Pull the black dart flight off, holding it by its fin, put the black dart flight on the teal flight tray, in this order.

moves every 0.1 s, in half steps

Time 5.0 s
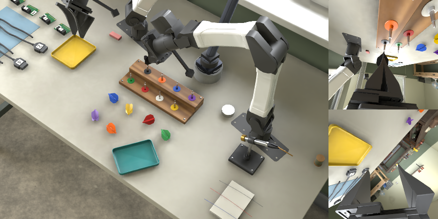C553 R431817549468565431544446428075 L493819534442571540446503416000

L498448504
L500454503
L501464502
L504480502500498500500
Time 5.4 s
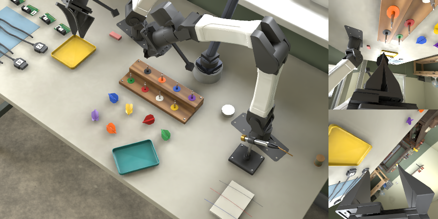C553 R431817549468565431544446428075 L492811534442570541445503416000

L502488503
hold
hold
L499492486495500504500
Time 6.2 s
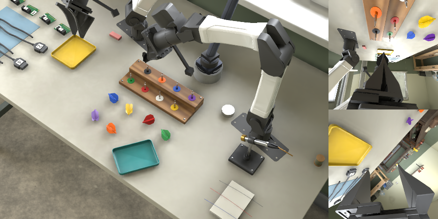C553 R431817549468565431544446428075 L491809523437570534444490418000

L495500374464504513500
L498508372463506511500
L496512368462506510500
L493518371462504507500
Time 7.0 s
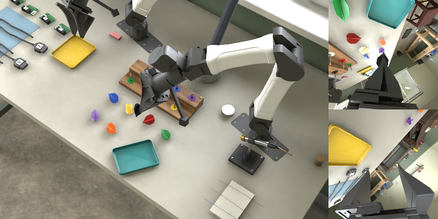C553 R431817549468565431544446428075 L487815473431572501442445440000

L496552388453506499500
L499568404455506492500
L499570427459506489500
L498556453468504492500
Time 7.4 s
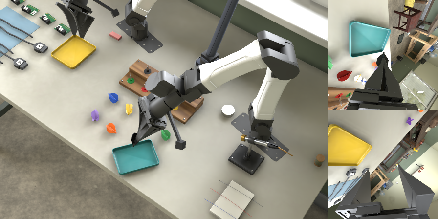C553 R431817549468565431544446428075 L486826454432572482438432462000

L502540473481502495500
L500522487490502497500
hold
hold
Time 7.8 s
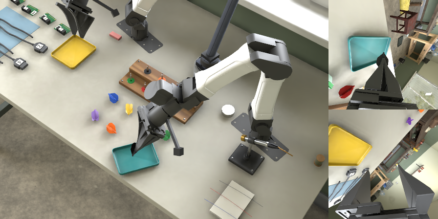C553 R431817549468565431544446428075 L485831451433571477436430469000

hold
L503512498
L503520498
L503528498
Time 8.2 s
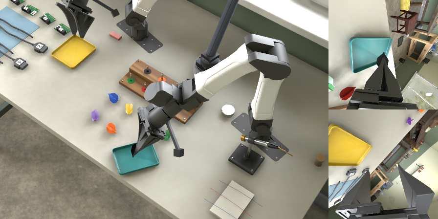C553 R431817549468565431544446428075 L486833451434571477436430469000

L502530496
L502528496
L502526499
L502520496
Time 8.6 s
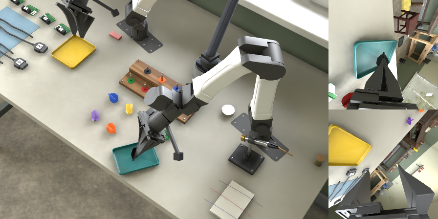C553 R431817549468565431544446428075 L486838451433571477436430469000

hold
L502506499
hold
hold
L502504496499498498520
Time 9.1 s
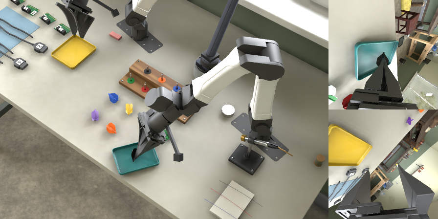C553 R431817549468565431544446428075 L486838451433571477436430469000

hold
hold
hold
L503498500
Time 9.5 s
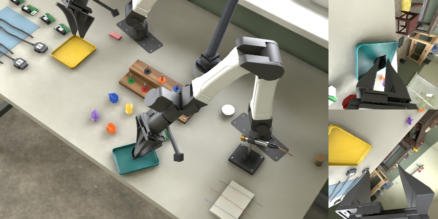C553 R431817549468565431544446428075 L486839451434571477436430469020

L508492501
L517478502
L522460505
L526444507498500501540
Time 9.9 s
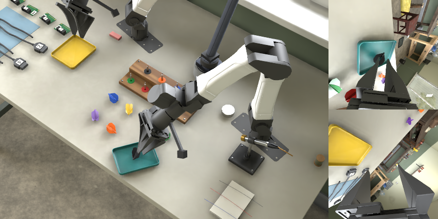C553 R431817549468565431544446428075 L489833452434571477436430469020

L527436509500500500540
L522434508500500500540
L515434506500500500533
L511446504
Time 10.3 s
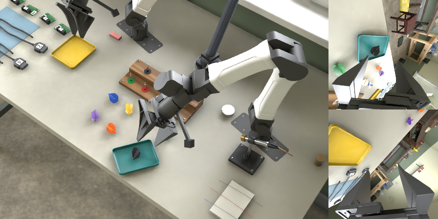C553 R431817549468565431544446428075 L493822453434572477435430469074

L510460503
L508474501
hold
hold
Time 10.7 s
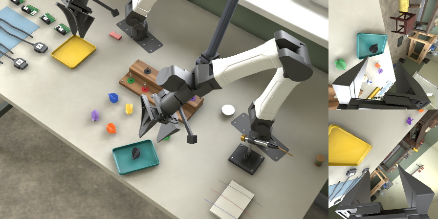C553 R431817549468565431544446428075 L494818453434572477435431469074

hold
hold
hold
hold
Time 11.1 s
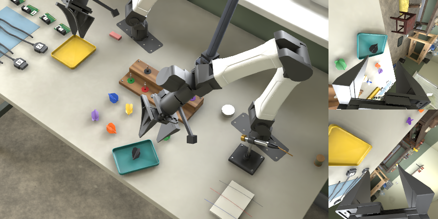C553 R431817549468565431544446428075 L494818453434572477435431469074

hold
hold
hold
hold
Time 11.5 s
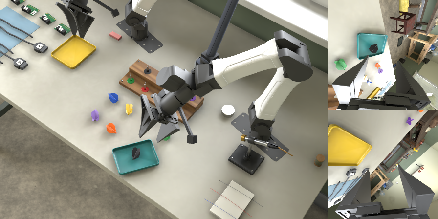C553 R431817549468565431544446428075 L494818453434572477435431469074

done
